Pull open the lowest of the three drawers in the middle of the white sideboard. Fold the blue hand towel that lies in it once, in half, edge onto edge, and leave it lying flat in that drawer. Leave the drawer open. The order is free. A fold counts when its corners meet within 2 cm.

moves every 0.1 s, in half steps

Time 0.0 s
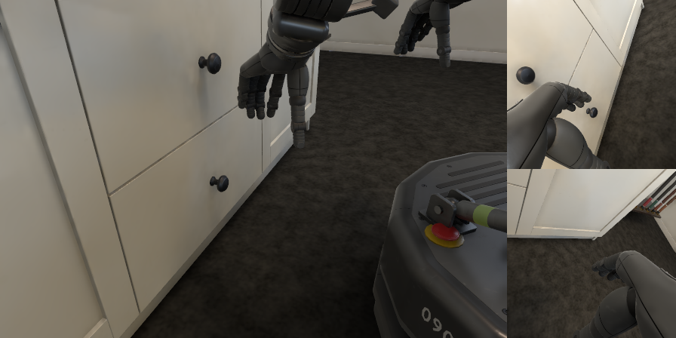C530 R580538427500600500466500594096t515488623i521606624m504606625r487607622l472604602e660502371 L511551376500600500534500406096t515512623i521394624m504394625r487393622l472396602e529464286

R500498500 L500498500
R502502499e508508523 L502502499
R502512499e512518532 L501510497
R504522498e512526525 L503518497e510518502
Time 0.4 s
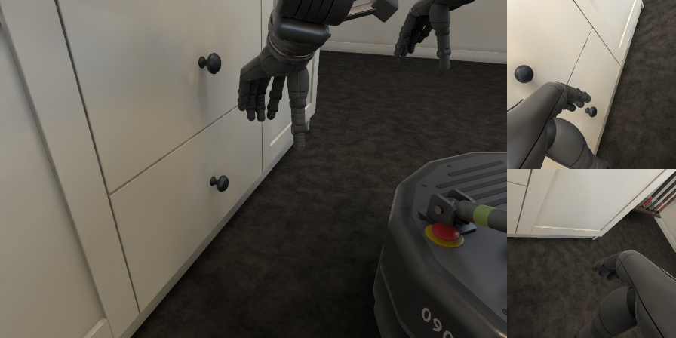C530 R580539427500600500466500594096t515488623i521606624m504606625r487607622l472604602e661504374 L511552376500600500534500406096t515512623i521394624m504394625r487393622l472396602e529464286

R501526497498500501500e502532508 L501524497498500501500e510524502
R502524499e497534499 L502524499e511526504
R501520502e496532500 L501520502500500500500e506522504
R499512503e496524500 L500512504e505516502
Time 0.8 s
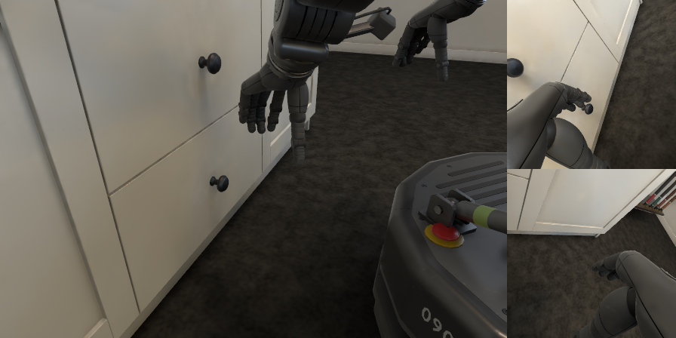C530 R580544427500600499466501594096t515488623i521606624m504606625r487607622l472604602e661510375 L511557376500600499534499406096t515512623i521394624m504394625r487393622l472396602e531469287

R499502503e496514502 Le505510502
hold
R500498500502500499500 L500498500
L500498500
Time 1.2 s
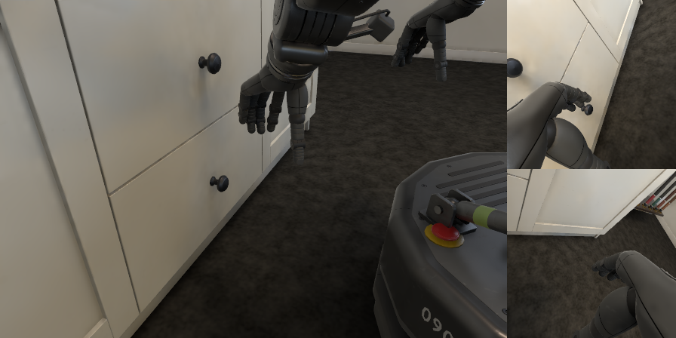C530 R580544427500600500466500594096t515488623i521606624m504606625r487607622l472604602e661511375 L511557376500600500534500406096t515512623i521394624m504394625r487393622l472396602e531470287

hold
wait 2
Li499500500m500513500r500505501
Li496500500m500539491r500528499l501515506
Li495500500m501556468r501560478l505546502
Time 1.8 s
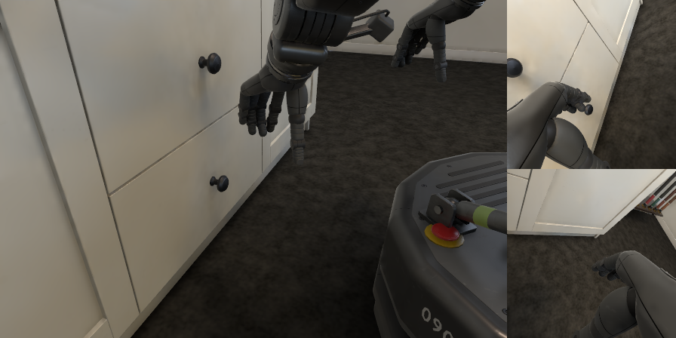C530 R580544427500600500466500594096t515488623i521606624m504606625r487607622l472604602e661511375 L511557376500600500534499406094t515512623i520394624m504412624r487404623l472400604e531470287

Li496500500m502544454r502557452l507562477
Lm502521461r505531448l505545454
Ll504516459
Ll501501482
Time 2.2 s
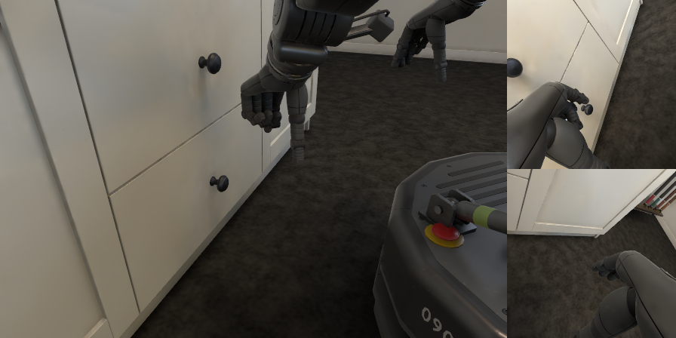C530 R580544427500600500466500594096t515488623i521606624m504606625r487607622l472604602e661511375 L511557376500600500534499406072t515512623i516395624m506456577r490460571l478462572e531470287

Ll500499494
R513496499e515500509 L497502503500504504500t500496501i499509501l500500497
R539494498e548500524 L490514516498514514500t500490501i499515501
R566494496e576494522 L482526528495524522500t500488501i500515501
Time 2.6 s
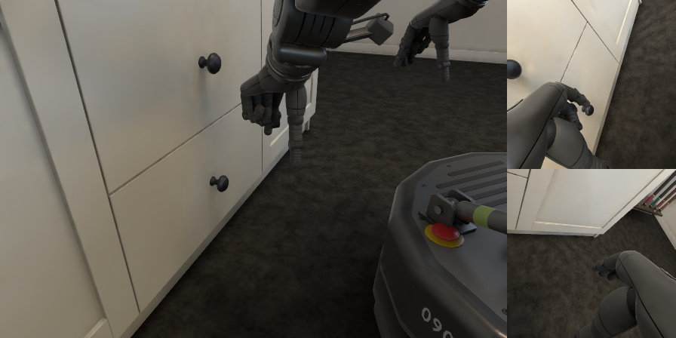C530 R582544427500600500466500594096t515488623i521606624m504606625r487607622l472604602e664511377 L510558377497600499531500405062t515507624i515404625m506457575r490460566l478461560e531471288

R579494495e586484505 L478534534492530526500t500487500i500513500
R572494493e570478481 L477534532490532527500t500488500i500512500
R542494496e539484480 L477534532493532527500t500488500i500505500
Re512494488 L477534532493532527500t500497500i500502500
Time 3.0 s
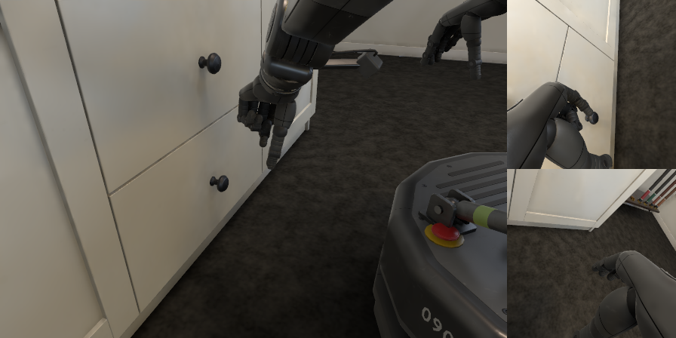C530 R595543426500600500466500594096t515488623i521606624m504606625r487607622l472604602e677508376 L505565383480598496511498401039t515491624i515419625m506457574r490460566l478461560e525478294

L477534532493530527500t500486499i501514498m500500498r500500498l501499498
L477534532492530526500t500498500i500502500m499500500r499500500l501500500
L478536530492530526500t500497500i500502500
L477536531493532527500t500502500i500494501m500500501r500500501l500500501
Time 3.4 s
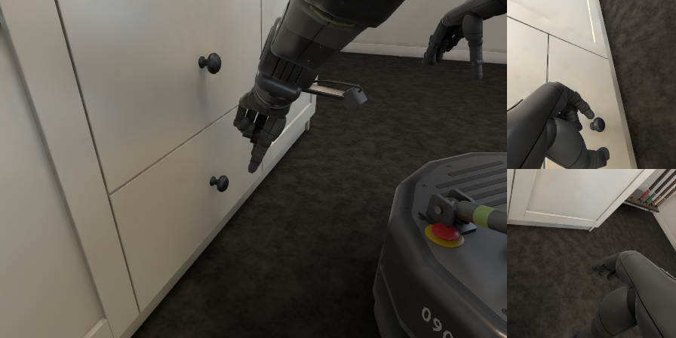C530 R595543426500600500466500594096t515488623i521606624m504606625r487607622l472604602e677508375 L499572389462593497492494401030t515485624i515424625m506457574r490460566l479461560e521484301

L478536530493532527500
L479534532493532527500
L478534530492530526500
L477534531492530526500
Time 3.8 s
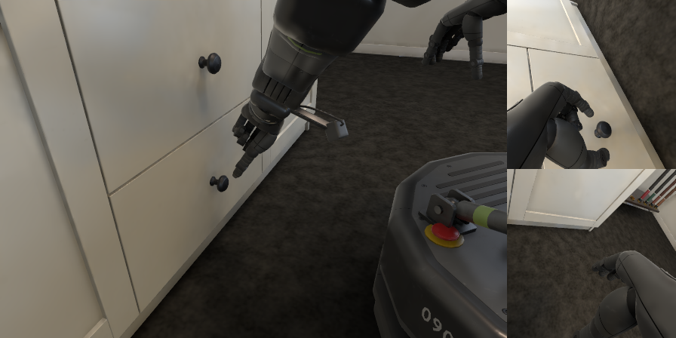C530 R595543426501600500466500594096t515488623i521606624m504606625r487607622l472604602e677508375 L495579395446584502473485405032t515485624i515421625m506457574r490460566l479461560e518490308

L476536529492530526500
L474536525494528525500
L472538520495520518500
R502498499 L467538515496512511500
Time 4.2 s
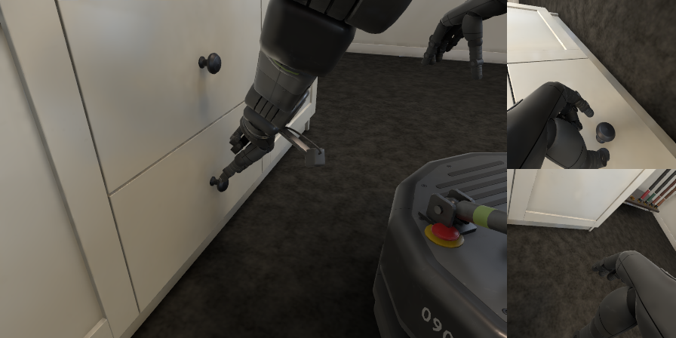C530 R595543426501600500466500594096t515488623i521606624m504606625r487607622l472604602e677508375 L489586401435575509460476412032t515485624i515421625m506457574r490460566l479461560e515494315

L463538510
L468534506
L481520502
hold
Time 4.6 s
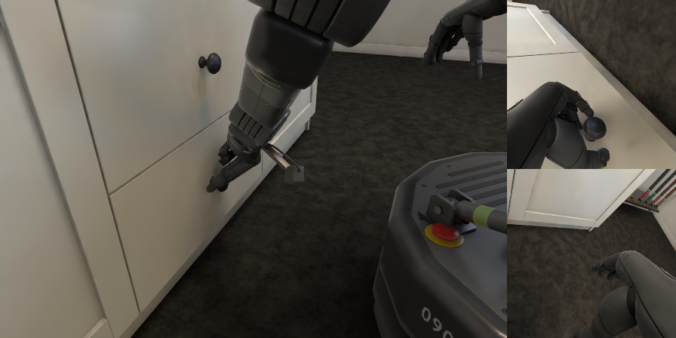C530 R595543426501600500466500594096t515488623i521606624m504606625r487607622l472604602e677508375 L483593402434574509459474413032t515485624i515421625m506457574r490460566l479461560e514497321

hold
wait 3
L500496500
L500494500
hold
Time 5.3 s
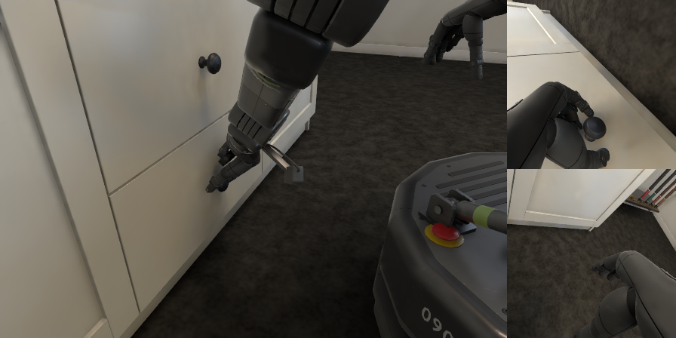C530 R595543426501600500466500594096t515488623i521606624m504606625r487607622l472604602e677508375 L483592402434574509459474413032t515485624i515421625m506457574r490460566l479461560e514497321

L502496499
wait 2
L496502502t500495500i500504500
L492506502t500494500i500505500
Li500505500
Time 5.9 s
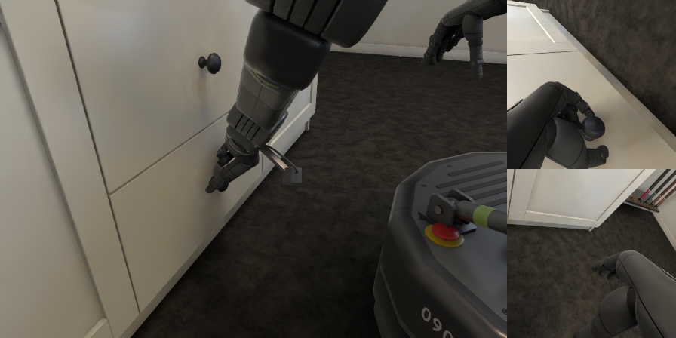C530 R595543426501600500466500594096t515488623i521606624m504606625r487607622l472604602e677508375 L482593402434574509459474413025t515481624i515425625m506457574r490460566l479461560e513497322

Lt500496500i500505500
Lt500497500i500505500
Lt500497500i500505500
Lt500497500i500505500
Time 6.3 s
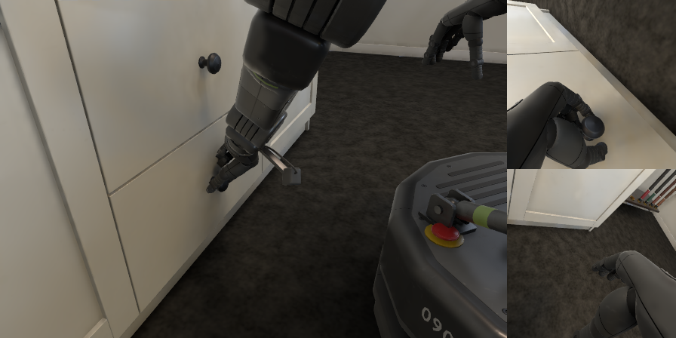C530 R595543426500600500466500594096t515488623i521606624m504606625r487607622l472604602e677508375 L482593402434574509459474413019t515477624i516430626m506457574r490460566l479461560e513497322

Lt500496500i500503500
Li500500499
Lt500496500
Lt499496500i499500500
Lt499496500i499499500
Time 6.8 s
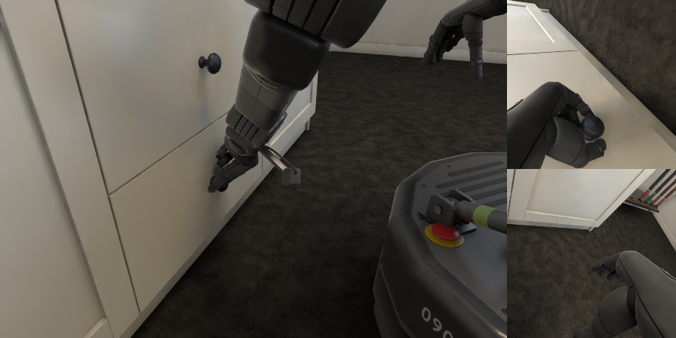C530 R595543426500600500466500594096t515488623i521606624m504606625r487607622l472604602e677508375 L482594402434574509459474413015t515473624i515430625m506457574r490460566l479461560e513497322

Lt500496500i500499500
Lt501494499i501507499m500500499l500500499
Lt502485495i502517496m500500497r500500497l500500497
L515498495t502483494i502518495l501500497
L538498483t502482494i502518495m500500497r500500497
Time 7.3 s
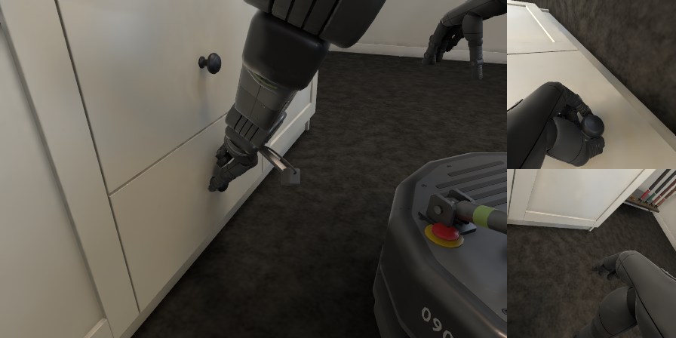C530 R595543426501600500466500594096t515488623i521606624m504606625r487607622l472604602e677508375 L482594402433574509459474413010t515469624i515432625m506457572r490460564l479461557e514497322

L571498468t503479492i504522493m500500497r500500497l501499497
L602496453t505475490i505526491m500500497
L622496444t506471488i505530488m500500497r500500497l500500498
L625496443t505469486i504532486m500500497r500500497l500500498
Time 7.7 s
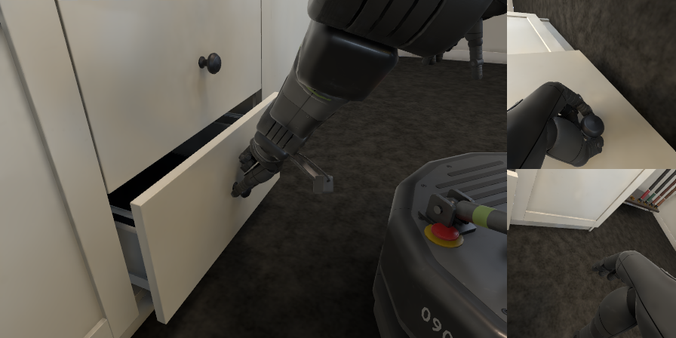C530 R595543426500600500466500594096t515488623i521606624m504606625r487607622l472604602e677508375 L496594396434574509459474413008t514467623i517433625m506457568r490460561l479460554e526498314

L624496443t506466484i505534484m500500497l500500498
L622496444t506468484m500500497r500499497l500499498
L622496444i506530486
L620498445t505469485i506529487m500499498l500499499
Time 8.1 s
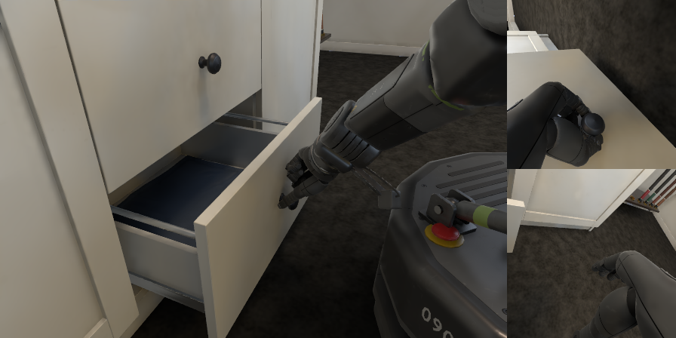C530 R595543426500600500466500594096t515488623i521606624m504606625r487607622l472604602e677508375 L517593386433573509459474413003t515465622i516438623m506457564r491459557l479459552e550496306

L610498452
L590498461m500499499r499499499l500499499
L563498473
L535498486
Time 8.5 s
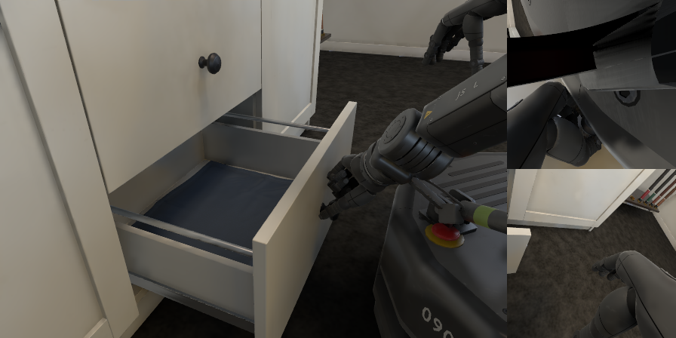C530 R595543426500600500466500594096t515488623i521606624m504606625r487607622l472604602e677508375 L532593379433573510459474413003t516464622i516438623m506455563r490459556l479458551e570492305

Lr500498499
hold
hold
hold
Le482498490
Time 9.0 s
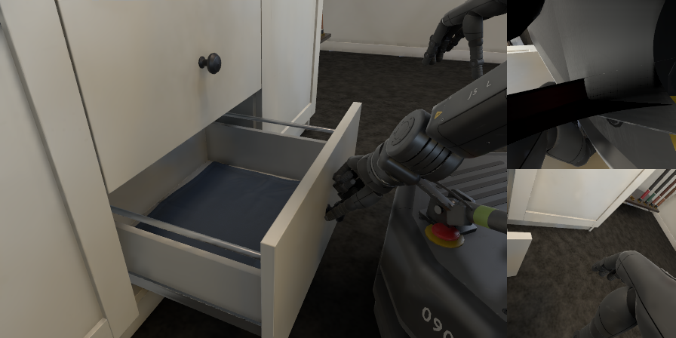C530 R595543426500600500466500594096t515488623i521606624m504606625r487607622l472604602e677508375 L534593378433573509459474413003t516464622i516438623m506455563r490457556l479458550e572491306

Le474500487
Le467500485
Le460500485
Le449500484
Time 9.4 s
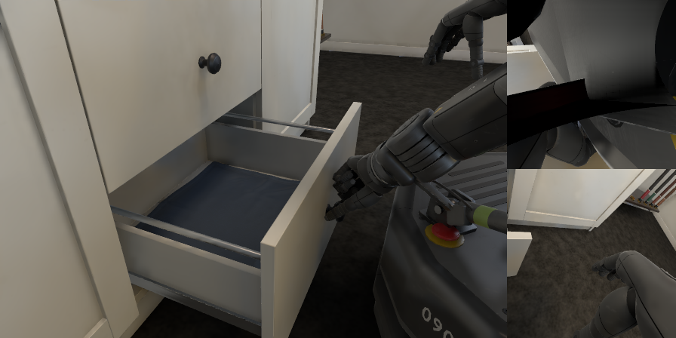C530 R595543426500600500466500594096t515488623i521606624m504606625r487607622l472604602e677509375 L534593378433573509459473413003t516464622i516438623m506455563r490457556l479458550e567492304

Lt502481493i503518494e442500485
L504498500t500497499i500503499e446500487
L502498499t500501500i500499500e461500492
L500498500501500497500t500501500e478498495
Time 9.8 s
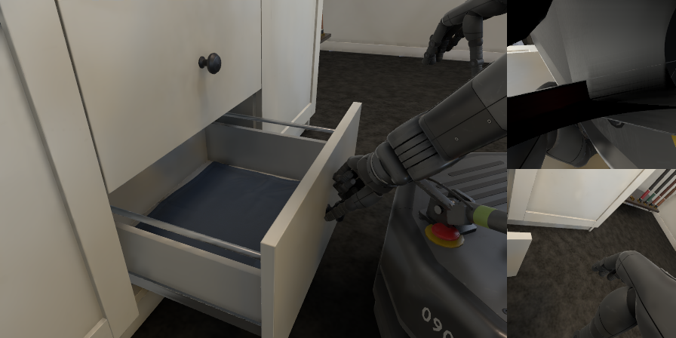C530 R595543426500600500466500594096t515488623i521606624m504606625r487607622l472604602e677508375 L534593378433574509459474413007t515467623i515435624m506455563r490457556l479458550e559492302

L503488501t500501500i500500499e481496491
L508468503t500502500i500499500e466486483
L514450502t500511501i500493501m500501503r500502502l500501502e457478473
L517442494502496499500t500518501i500484501m500501507r500501504l500502505e471470469
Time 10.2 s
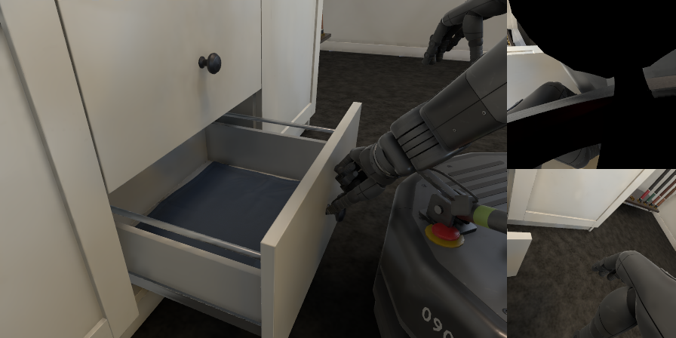C530 R595543426500600500466500594096t515488623i521606624m504606625r487607622l472604602e677508375 L535590378433574510459475413010t515469623i515433624m506455563r490457556l479458551e554490299

L514444483504488498500t500515501i500487501m500502507r500502507l500501504e494466468
L506446469505476496500t500508501i500494501m500500506l500501506e511460466
L497452455507466492500i500501500m500500504r499500504e517456466
L490456445507460492500m500499503r500500502l501501503e511454466
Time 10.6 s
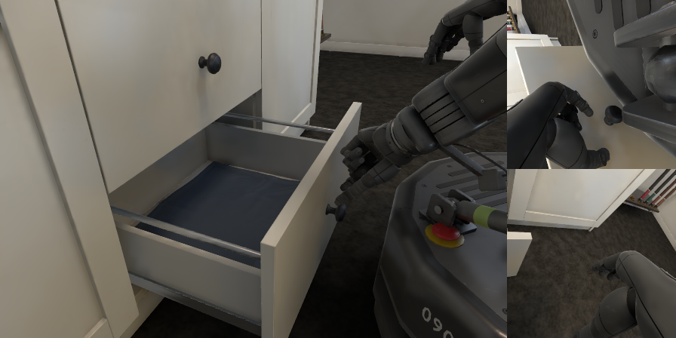C530 R595543426500600500466500594096t515488623i521606624m504606625r487607622l472604602e677508375 L537579373435576503470478407032t515486624i515420625m506457572r490459563l478460558e554482293

L487458442509458491500i500501500r500500502l500500501e514452467
L482458442509458491500m500500501l500500501e519450469
L482460442508458490500r500500502e504450470
L481460445507458490500e501452473
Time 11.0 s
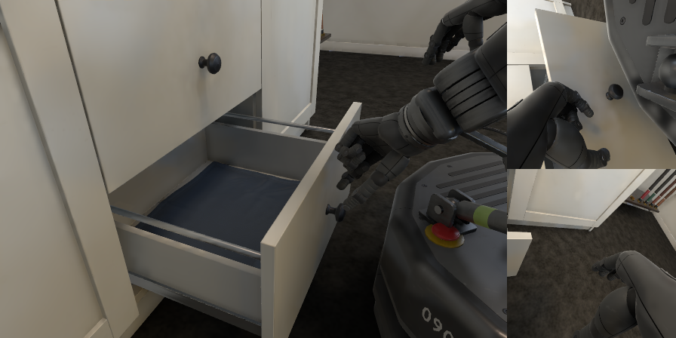C530 R595543426500600500466500594096t515488623i521606624m504606625r487607622l472604602e677508375 L534571361441580490495485401032t515486625i515421625m506457574r490459565l478461559e556473287

L483460448507460490500e509452476
L484460450507458492500e512454479
L485462452506458495500e501462482
L484462457505456498500e505466487
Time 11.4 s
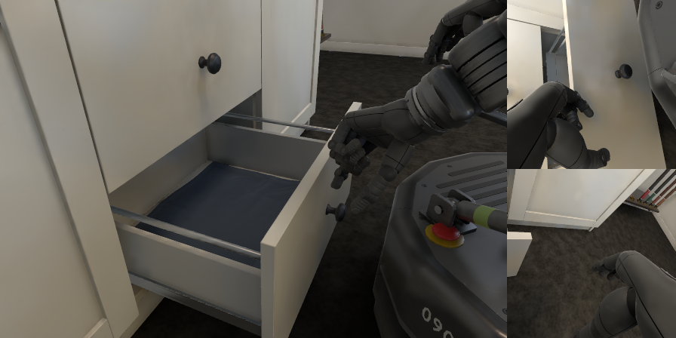C530 R595543426500600500466500594096t515488623i521606624m504606625r487607622l472604602e677508375 L531564351450584480522489403032t515486625i515421625m506457574r490459566l478461559e556464282

L484464461504458498500e512468488
L482464464504458498500e505474491
L476468471504458498500e503480492
L468474477504460498500e503490497
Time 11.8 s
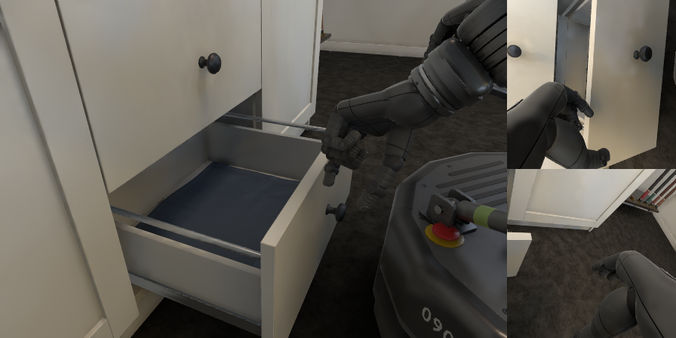C530 R595543426500600500466500594096t515488623i521606624m504606625r487607622l472604602e677508375 L528558344459586469547491412032t515486625i515421625m506457574r490459566l478461559e557459280

L456480491504466500500e503502501
L440486508503480501500e479514503
L434502519e460526505
L446526521e457540513
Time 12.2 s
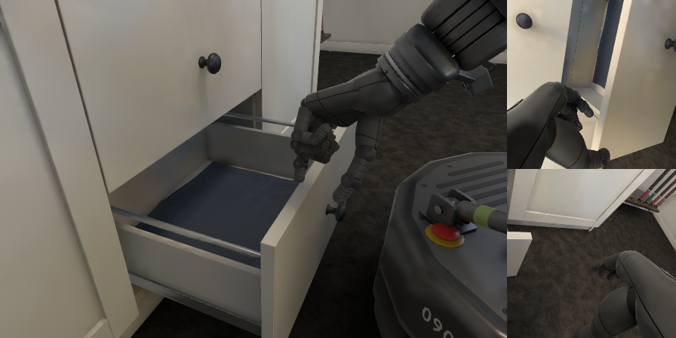C530 R595543426500600500466500594096t515488623i521606624m504606625r487607622l472604602e677508375 L520555343464586465560493421032t515486625i515421625m506457574r490459566l478461559e554461281

Re503498501 L473548512
L501558502
L526548490
L559532471e537500503
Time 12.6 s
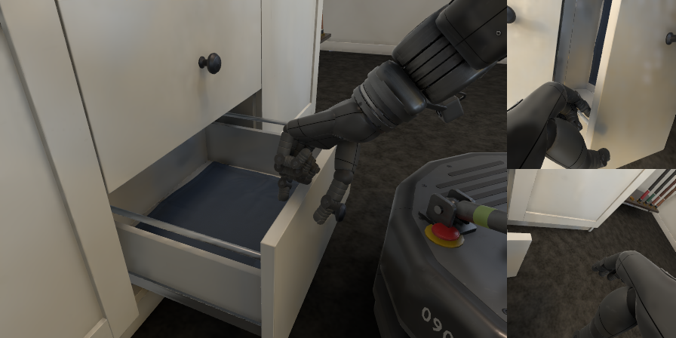C530 R595543426500600500466500594096t515488623i521606624m504606625r487607622l472604602e677508376 L516565345464586465560493421032t515486625i515421625m506457574r490459566l478461559e553468284

L573510467e523482494
L571502468e513476490
L559500475i504512501e515482493
L542500481i504511501e512488497
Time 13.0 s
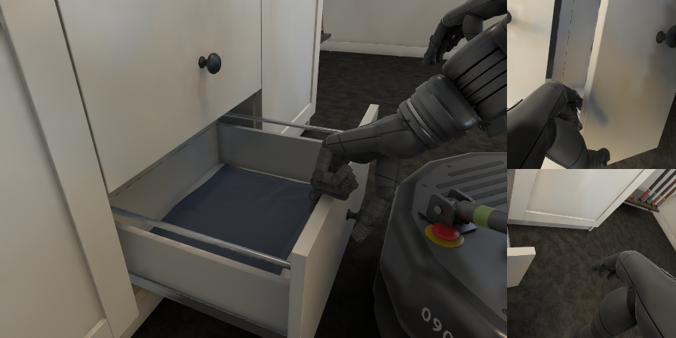C530 R595543426500600500466500594096t515488623i521606624m504606625r487607622l472604602e677508376 L527567340464586465561494421035t515486625i513416625m506457574r490459566l478461559e557465283

L535500484i503510501e498490496
L525500488i503512500
Li503512500
Li503511500
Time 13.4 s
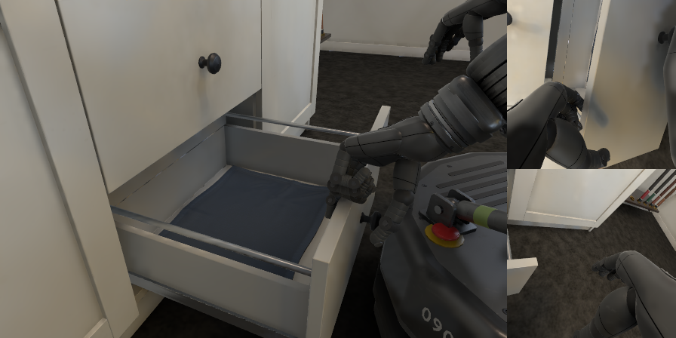C530 R595543426500600500466500594096t515488623i521606624m504606625r487607622l472604602e677508376 L531567338464586465561494421033t515486625i515419626m506457574r490459566l478461559e557464282

Li503511500
L505498498i502506500
L502480499t500494500i500501500
L495454502t500496500i500502500
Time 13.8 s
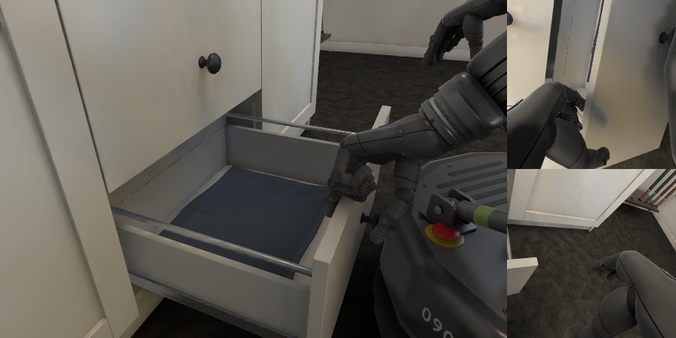C530 R595543426500600500466500594096t515488623i521606624m504606625r487607622l472604602e677508376 L531566338464586465561493421032t515484625i515418626m506457574r490459566l478461559e557463282

L480440518500506500500t501488498i501515498m500500499r500500498l501500499
L463444535500510500500t502476494i503528494m500500497r500500497l500500497
L447474557500518500500t503461485i505540485m500500497l501500497e437514502
L437504573499524498500t503467486i504531486m500500497r500500497e422542516
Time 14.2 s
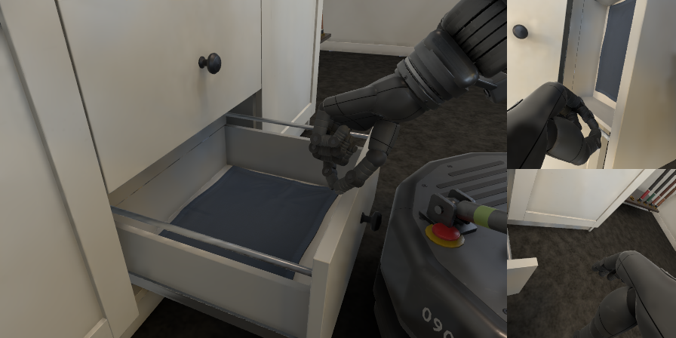C530 R595543426500600500466500594096t515488623i521606624m504606625r487607622l472604602e677508376 L525557343462586467556493417000t517459619i518448619m507457571r490459564l479460557e551460280

L430532583500528500500t498517506i497483506m500500502r500500502l500500502e412562529
L431544584500530500500t498519506i497482506r500500502l500500502e413566540
L435552583503530501500e417562545
L436558580504528498500m500500502r500500501l500500501e422558551
